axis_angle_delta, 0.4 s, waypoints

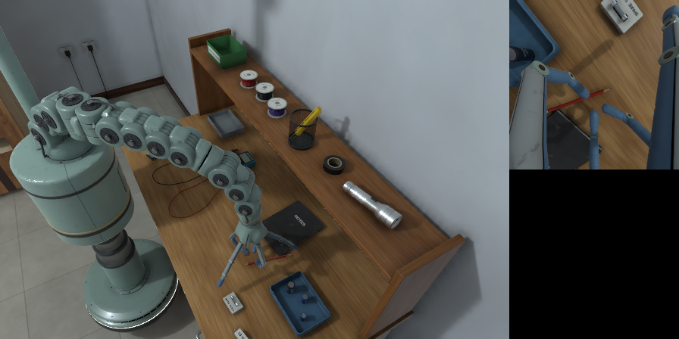R 426 -477 795, 0 -9 -100, 3 100 -9, 27, tips 0 -23 165, 139 -45 165, 11 15 165, -11 15 166, -139 -45 165. Camera 140 -1009 1861, 33 61 -72, 88 -48 0

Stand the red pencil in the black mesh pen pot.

position: -0.3 0.3 -1.4; rotation: 0.12 0.01 -0.99 12.0; gripper: 2.5; thumb: 0.0 0.4 0.1; index: -0.1 0.0 0.1; middle: 0.0 -0.1 0.1; ring: 0.0 0.0 -0.1; little: 0.0 0.0 0.1
